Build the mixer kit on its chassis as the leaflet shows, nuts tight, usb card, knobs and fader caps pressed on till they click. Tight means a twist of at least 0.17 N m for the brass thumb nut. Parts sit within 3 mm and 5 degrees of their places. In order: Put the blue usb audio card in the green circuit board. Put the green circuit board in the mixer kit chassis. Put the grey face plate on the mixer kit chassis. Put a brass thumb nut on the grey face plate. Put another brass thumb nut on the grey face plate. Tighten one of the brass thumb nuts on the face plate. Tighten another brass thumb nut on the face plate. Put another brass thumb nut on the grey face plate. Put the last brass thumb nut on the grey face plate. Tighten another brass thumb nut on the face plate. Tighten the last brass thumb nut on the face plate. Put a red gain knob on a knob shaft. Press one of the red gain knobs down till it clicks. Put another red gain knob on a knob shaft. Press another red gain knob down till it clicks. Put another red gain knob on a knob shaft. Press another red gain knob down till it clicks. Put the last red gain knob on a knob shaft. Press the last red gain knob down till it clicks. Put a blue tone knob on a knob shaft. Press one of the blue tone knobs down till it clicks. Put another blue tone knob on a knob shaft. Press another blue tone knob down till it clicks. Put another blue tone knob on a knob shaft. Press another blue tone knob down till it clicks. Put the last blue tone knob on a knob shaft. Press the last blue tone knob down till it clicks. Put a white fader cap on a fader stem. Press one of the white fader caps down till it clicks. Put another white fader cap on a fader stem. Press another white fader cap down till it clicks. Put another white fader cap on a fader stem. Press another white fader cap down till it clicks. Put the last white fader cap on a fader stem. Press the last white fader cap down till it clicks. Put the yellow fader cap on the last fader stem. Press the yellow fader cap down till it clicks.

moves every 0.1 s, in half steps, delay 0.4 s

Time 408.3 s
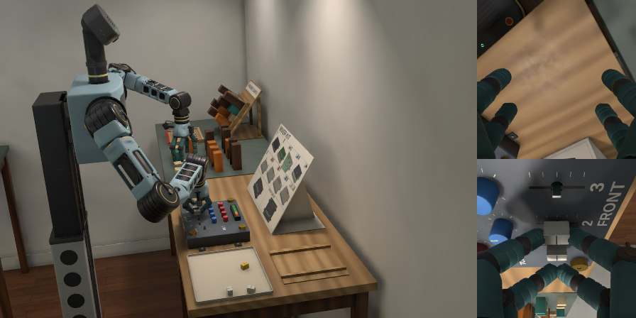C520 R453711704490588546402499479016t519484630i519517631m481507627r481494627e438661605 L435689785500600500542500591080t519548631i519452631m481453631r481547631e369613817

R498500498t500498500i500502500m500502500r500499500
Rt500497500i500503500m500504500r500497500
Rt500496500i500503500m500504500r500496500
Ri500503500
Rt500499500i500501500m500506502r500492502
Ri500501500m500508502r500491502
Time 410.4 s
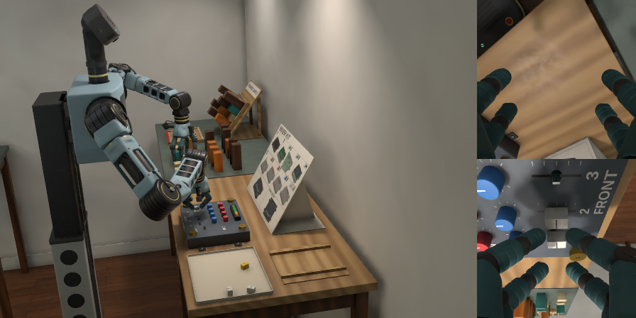C520 R453706704490588546402499480015t519484631i519515631m481516631r481485631e439660605 L435689785500600500542500591080t519548631i519452631m481453631r481547631e369613817

R498504498t500504500i500495500m500496500r500505500
R498508498t500504500i500495500m500496500r500505500
R498510498t500504500m500496500
R496512497t500505500m500496500
R496512497t500501499i500498499m500499499
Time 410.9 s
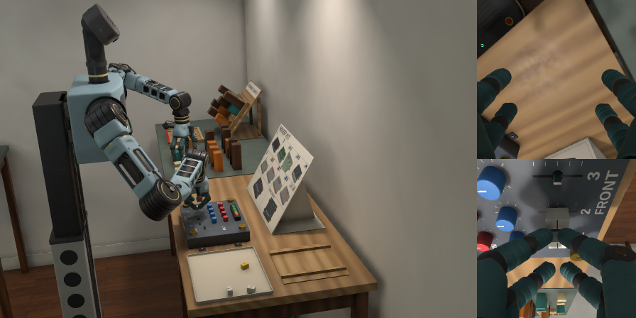C520 R453707704490588546402499480002t519490631i519508631m481511631r481492631e439660605 L435689785500600500542500591080t519548631i519452631m481453631r481547631e369613817

R496516499t500505498i500491496m500493497r500509496
Rt500509496i500485493m500487494r500515493
Rt500512495i500483491m500483492r500517491
hold
hold
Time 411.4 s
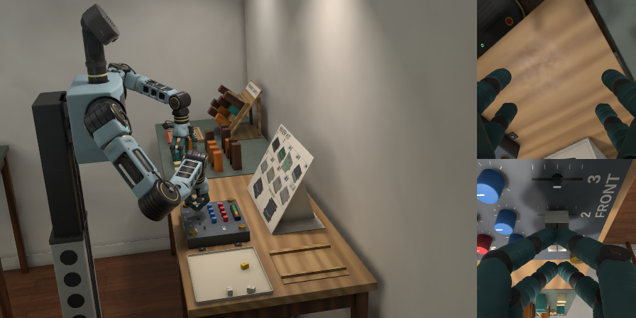C520 R453708704490588546402500479000t518492631i519505631m481508631r481494632e439660605 L435689785500600500542500591080t519548631i519452631m481453631r481547631e369613817

R500504498
R503494495
R505486485
R508480469
R514484440498498498500
R522492411i500484492m500485492
R529498387496498499500t500505497i500490495m500491495r500509494
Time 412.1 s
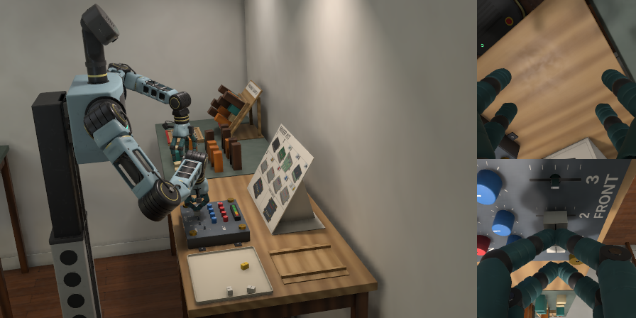C520 R453708704490589545402499479000t518494631i519504630m481507631r481496631e439660605 L435690785500600500542500591080t519548631i519452631m481453631r481547631e369613817

R533500376496500499500t500496500i500503499m500502499r500497499
R534502370496500499500t500490500i500512500m500509500r500488500
R535502368496500499500t500490501i500512501m500510501r500488501
R535500368494498499500i500510501
R537500369
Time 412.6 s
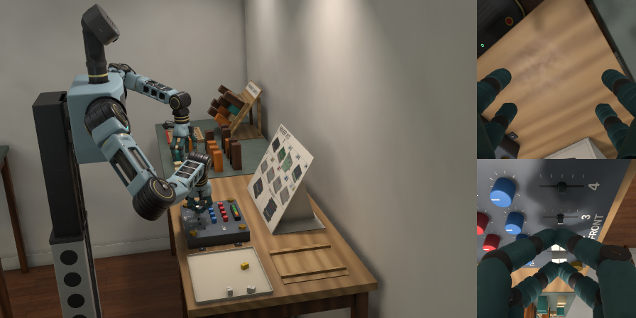C520 R457705689490589544402500479000t518494631i519505631m481507631r481496631e437653593 L435689785500600500542500591080t519548631i519452631m481453631r481547631e368613817

R537500369494500499500
R537500369494500499500
R534500370494500499500
R534500370494500499500
R535500368494500499500
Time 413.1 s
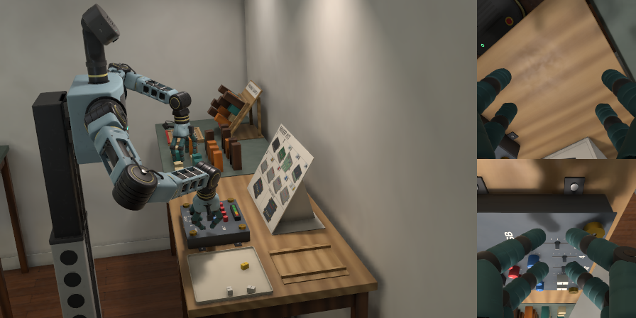C520 R465706659491591541402500478018t518483631i519517631m481517631r481484631e429636576 L435689785500600500542500591080t519548631i519452631m481453631r481547631e369613817

R535500368
R534504370494500499500
R534512372494498499500
R533528378494498499500
R528542389494500499500
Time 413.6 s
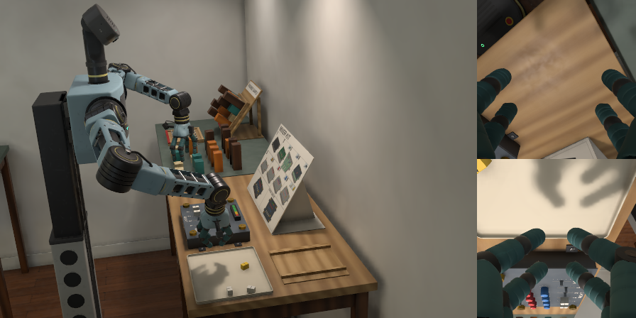C520 R474706629492592538402500479019t518482631i519517631m481517631r481483631e422621569 L435689785500600500542500591080t519548631i519452631m481453631r481547631e369613817

R521544416
R513536445496500499500
R506520473
R500508492
hold
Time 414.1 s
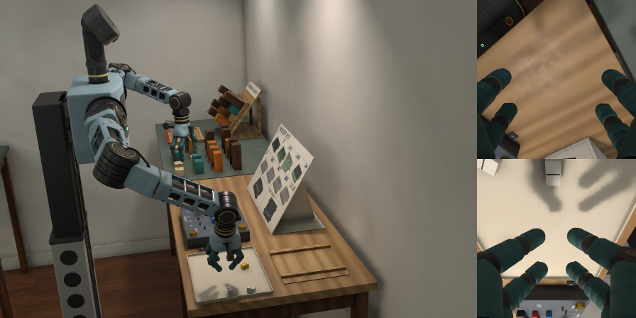C520 R482710600492593535402500478019t518482631i519517631m481517631r481483631e422620568 L435689785500600500542500591080t519548631i519452631m481453631r481547631e369613817

hold
hold
hold
hold
hold
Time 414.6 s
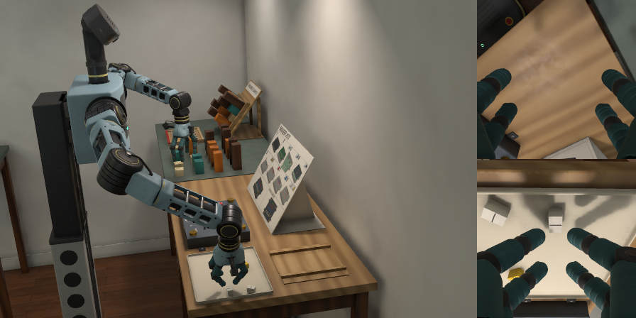C520 R484715593492594534402500478019t518482631i519517631m481517631r481483631e423624569 L435689785500600500542500591080t519548631i519452631m481453631r481547631e369613817

R497498504
hold
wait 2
R500504502
R499508504
R499516506
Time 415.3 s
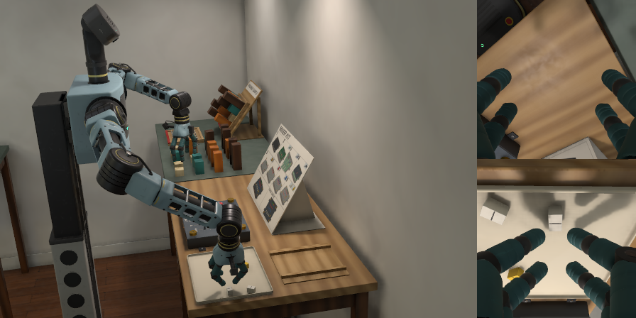C520 R484715593492594533402500478019t518482631i519517631m481517631r481483631e423624569 L435689785500600500542500591080t519548631i519452631m481453631r481547631e369613817

R497522505
R497522504
R498518502
R498514502
Rt500506500i500495500m500495500r500506500
hold
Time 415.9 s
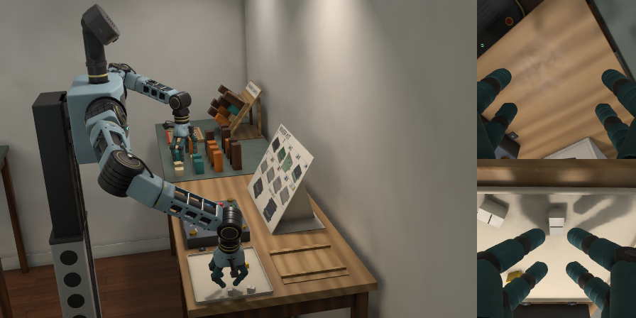C520 R484718594492594534402500478019t518482631i519517631m481517631r481483631e424626570 L435689785500600500542500591080t519548631i519452631m481453631r481547631e369613817

R498500500t500506500i500495500m500495500r500506500
Rt500502499i500498499m500499499r500502499
Rt500505498i500492497m500494498r500506497
Rt500509496i500486494m500489495r500512494
Rt500511495i500483492m500486493r500514493
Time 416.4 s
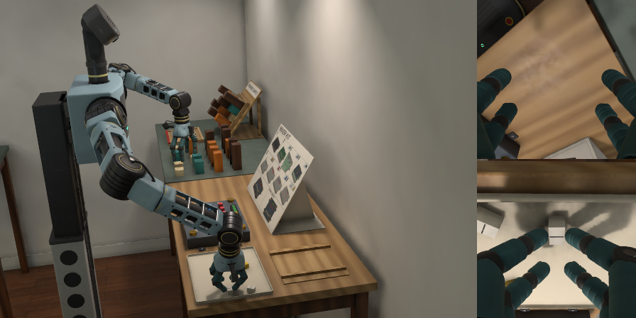C520 R484721595492594534402500478012t518486632i519515631m481514631r481487631e424628571 L435689785500600500542500591080t519548631i519452631m481453631r481547631e369613817

Rm500489495
Rt500511496i500483493r500510496
Rm500490496
R498496502
R497484504
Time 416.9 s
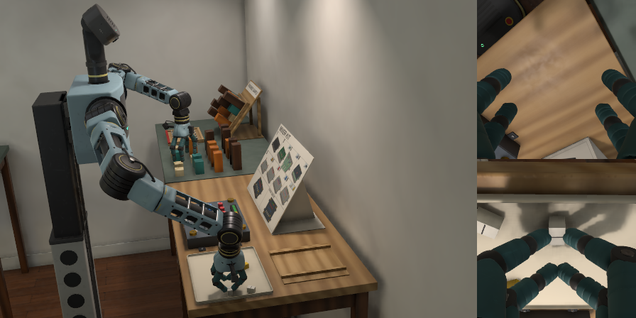C520 R484721594492594533402500478009t518488631i519513631m481507628r481495628e424628571 L435689785500600500542500591080t519548631i519452631m481453631r481547631e369613817

R494466511500496500500
R485440536500484500500
R477422565500470500500
R466430597500456500500
R458452620500446500500
R453476633502440500500
R450490637502438502500
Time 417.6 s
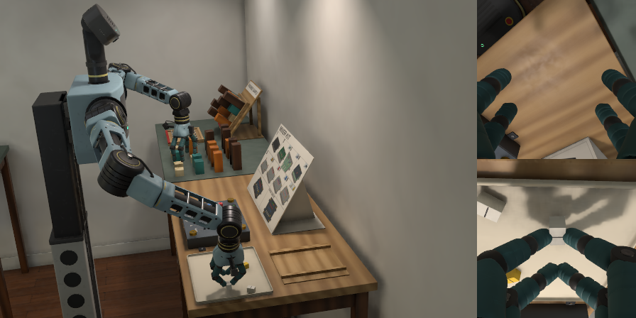C520 R483715597491594533403500475008t518489631i519513631m481507629r481495629e423624569 L435689785500600500542500591080t519548631i519452631m481453631r481547631e369613817

R452496637502438502500
R452498635502438500500e548570544
R452498635502438500500
R452498635500438500500
R454498636500438500500
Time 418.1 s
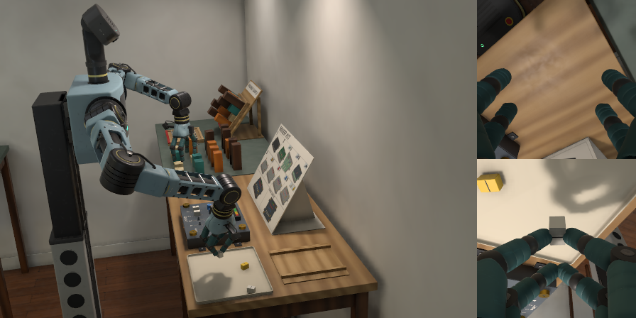C520 R474705623479594526422500438008t518489631i519513631m481507629r481495629e425626571 L435689785500600500542500591080t519548631i519452631m481453631r481547631e369613817

R455498634502438500500
R455498634502438500500
R455498632502440500500
R458498626502442498500
R463498615502446498500
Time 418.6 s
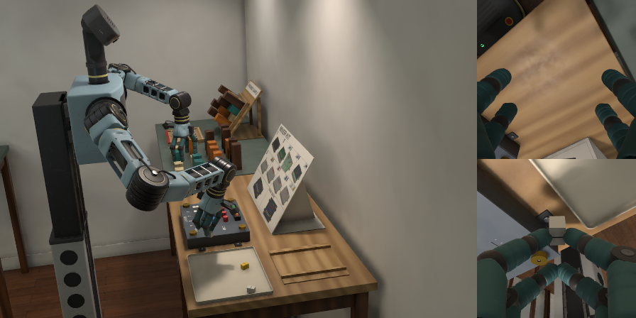C520 R463705654468594513461499408008t518489631i519513631m481507629r481495629e438643585 L435689785500600500542500591080t519548631i519452631m481453631r481547631e368613817

R470498588500458498500
R478500557500472498500
R488500528
R494498509502496500500
hold
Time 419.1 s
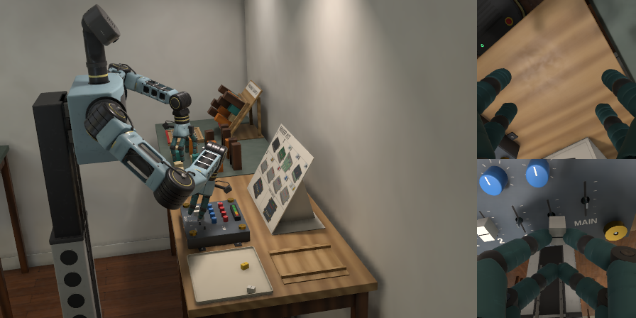C520 R454705683465594497507500400008t518489631i519513631m481507629r481495629e450654612 L435689785500600500542500591080t519548631i519452631m481453631r481547631e368613817

hold
R498500498
hold
hold
R499500496
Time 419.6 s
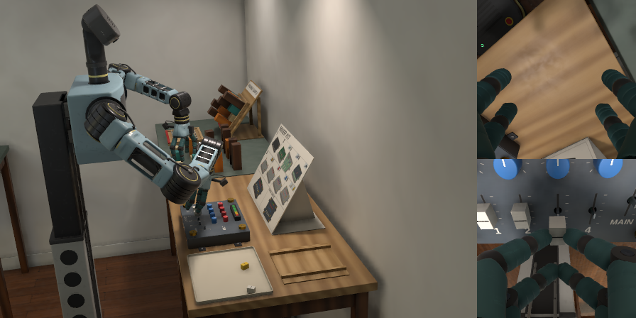C520 R451705691466594493520500402008t518489631i519513631m481507629r481495629e452654620 L435689785500600500542500591080t519548631i519452631m481453631r481547631e368613817

R499500494
hold
hold
hold
hold
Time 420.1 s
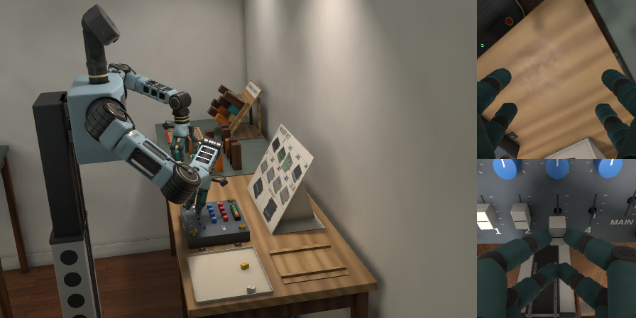C520 R451705691466594493520500402008t518489631i519513631m481507629r481495629e452654620 L435689785500600500542500591080t519548631i519452631m481453631r481547631e368613817

R498504498
R498510500498500500500
R496512499
R496512499
R498510498
R498510498
R498510498
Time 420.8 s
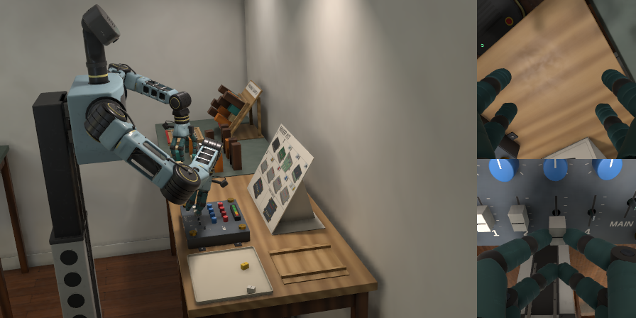C520 R451707691466594493520499402008t518489631i519513631m481507629r481495629e452655620 L435689785500600500542500591080t519548631i519452631m481453631r481547631e368613817

R498512498
R498512498
R498510498
R498506498
hold
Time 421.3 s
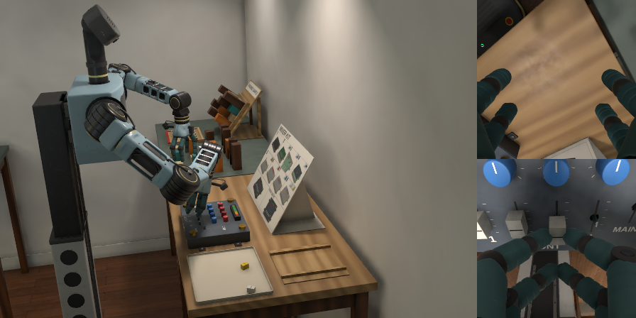C520 R451709691466594492520499402008t518489631i519513631m481507629r481495629e451655621 L435689785500600500542500591080t519548631i519452631m481453631r481547631e368613817

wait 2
Rt500506498i500489496m500494497r500506497
R498500498t500501500i500498500m500499500r500501500
Rt500498500i500502500m500502500r500498500
Rt500496500i500504500m500504500r500496500
Rt500494499i500506499m500506500r500492500
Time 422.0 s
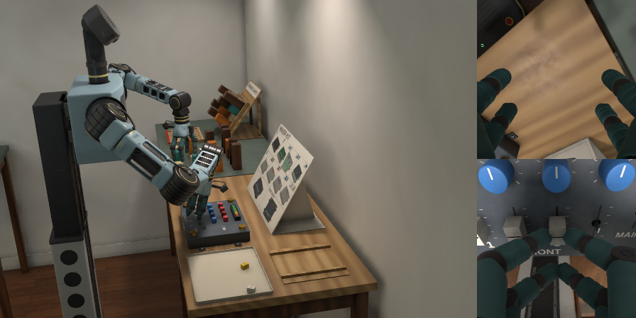C520 R451711691466594492520499402008t518489631i519513631m481507629r481495629e451656621 L435689785500600500542500591080t519548631i519452631m481453631r481547631e368613817

Rm500507501r500491501
Rt500497500i500501500m500507502r500491502
Rm500505501
Rr500496501
R498498498
